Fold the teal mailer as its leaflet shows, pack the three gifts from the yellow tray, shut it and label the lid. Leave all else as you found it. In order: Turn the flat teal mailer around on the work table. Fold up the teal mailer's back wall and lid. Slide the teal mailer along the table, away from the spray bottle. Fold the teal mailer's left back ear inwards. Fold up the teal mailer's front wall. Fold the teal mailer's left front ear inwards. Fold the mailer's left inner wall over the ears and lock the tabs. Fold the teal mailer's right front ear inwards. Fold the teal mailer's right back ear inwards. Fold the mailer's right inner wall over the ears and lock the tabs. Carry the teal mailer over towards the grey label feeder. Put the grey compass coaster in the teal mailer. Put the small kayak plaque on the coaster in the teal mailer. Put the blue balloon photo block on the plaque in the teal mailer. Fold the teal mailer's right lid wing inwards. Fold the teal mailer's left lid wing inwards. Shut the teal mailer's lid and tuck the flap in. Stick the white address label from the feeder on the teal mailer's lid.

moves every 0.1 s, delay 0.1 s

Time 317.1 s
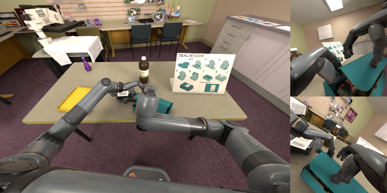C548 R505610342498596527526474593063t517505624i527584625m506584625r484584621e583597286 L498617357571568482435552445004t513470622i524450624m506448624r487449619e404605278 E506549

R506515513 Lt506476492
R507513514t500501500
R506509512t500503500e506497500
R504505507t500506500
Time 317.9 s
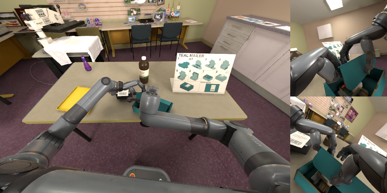C548 R507615348498596527526475593065t516502623i527584625m506584625r484584621e585597285 L498617357570569481434551445004t514470622i524450624m506448624r487449619e404604279 E506549

R501500500t501511501
R499498497t501512500
R498496494t501512500
R497495492t501510500
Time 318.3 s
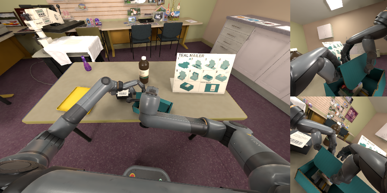C548 R507614346498596527526475593060t516508623i527584625m506584625r484584621e585597285 L498616357570569481434551445004t514469623i524449624m506448624r487449619e404604279 E506549

R496494491t502509500 Lt506477492i499517492
R496493491
R498495494t501505500
hold
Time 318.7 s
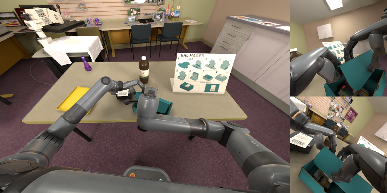C548 R505612342498596527526474593055t517513624i527584625m506584625r484584621e584598285 L498616357569569481434551445004t515469623i524449624m506449624r487449619e404603279 E506549

R500499500t500502500
Rt500501500
Rt500501500
Rt501500500 L500502499499502502500t505482494i499514493m500505497
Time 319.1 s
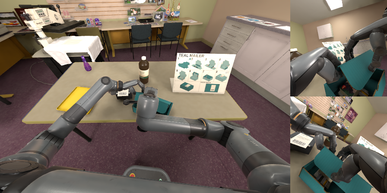C548 R505611342499596527526474593055t517513624i527584625m506584625r484584621e583598285 L498616357569569481434551445004t515469623i524449624m506449624r487449619e404603279 E506549

Rt500499500 L503503500500508502500t502493498i500506498m500502499
L505504501500514502500t500501500i500499500m500499500
Rt500499500 L500505503500514502500r500498500
L491506504500511502500t499501500i500498500m500498500r500497500
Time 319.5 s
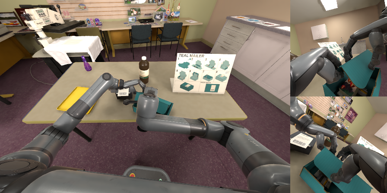C548 R505611342499596527526474593058t517510624i527584625m506584625r484584621e584598286 L499617358566570472427551454008t516472623i524447625m506448624r487449619e407603284 E506549

Rt499500500 L483506507500506501500i500499500m500498500r500496500
L478504511t499503500i500495500m500495500r499493501e497492507
L476501517501501502500t500509500i501488499m500489499r499491501
L478498523503502504500t501514500i502481498m500482499r499487501
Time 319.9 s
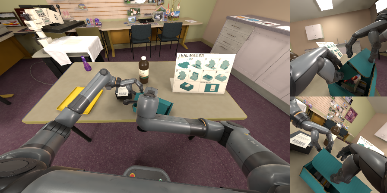C548 R505611342498596527526474593060t517508624i527584625m506584625r484584621e583598285 L491618361563570468424550460016t515474623i525441626m506442625r487443619e409600288 E506549

L494497526507504507500t501513500i502480498m500482499r498483501
L511498527511505510500t501507500i501488499m500487500
L520500527513505511500t501501500i500496500r499489501
L521501526513505511500t501497500i500501501
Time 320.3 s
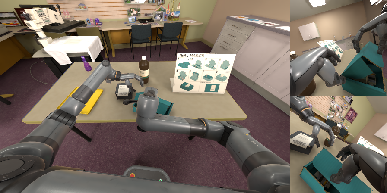C548 R505611342499596527526474593059t517509624i527584625m506584625r484584621e583598286 L490618373553581474416546471048t516487623i526421624m506423624r485426621e414594298 E506549

L522501524513506511500
L525503521513507510500
L531509510512509506500
L536516496511512501500
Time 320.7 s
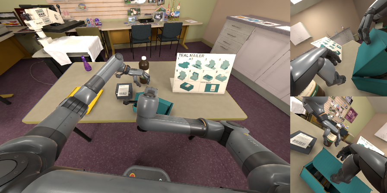C548 R505611342499596527526474593059t517509624i527584625m506584625r484584621e583598286 L500620383538591486408537489045t517484623i526422625m506422624r485422621e426586308 E506549

L538519488510514497500
L538521485509515496500
L534526485505516497500
L528530487502516499500
